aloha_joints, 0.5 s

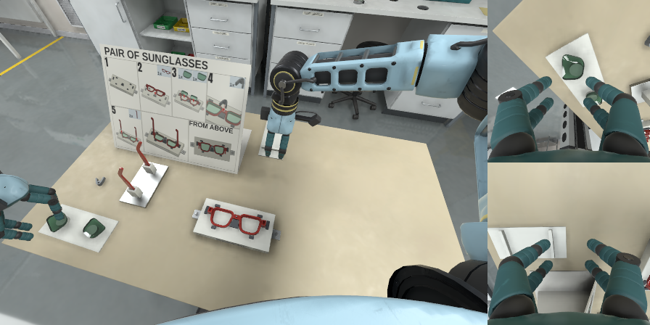R joints 108 37 -120 96 -77 71 76, 496 -168 76, 0 0 -100, -92 40 0, 52, tips 19 -34 131, 19 34 131, -19 34 131, -19 -34 131. L joints 113 85 -124 101 -79 88 -40, 370 424 63, -21 -15 -97, 59 -81 0, 48, tips 19 32 131, 19 -32 131, -19 -32 131, -19 32 131. Torso joints 725. Base. Camera 125 -11 535, 57 -10 -81, -16 -99 0
[1.966, 1.488, -2.158, 1.762, -1.374, 1.541, -0.698, 0.43, 0.019, 0.032, 0.131, 0.019, -0.032, 0.131, -0.019, -0.032, 0.131, -0.019, 0.032, 0.131, 1.886, 0.646, -2.090, 1.668, -1.341, 1.232, 1.327, 0.46, 0.019, -0.034, 0.131, 0.019, 0.034, 0.131, -0.019, 0.034, 0.131, -0.019, -0.034, 0.131, 0.725, 0.000, 0.000, 0.000]

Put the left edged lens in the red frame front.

[1.887, 1.446, -2.186, 1.742, -1.376, 1.425, -0.700, 0.34, 0.019, 0.027, 0.131, 0.019, -0.027, 0.131, -0.019, -0.027, 0.131, -0.019, 0.027, 0.131, 1.886, 0.647, -2.090, 1.670, -1.341, 1.232, 1.327, 0.47, 0.019, -0.034, 0.131, 0.019, 0.034, 0.131, -0.019, 0.033, 0.131, -0.019, -0.033, 0.131, 0.725, 0.000, 0.000, 0.000]
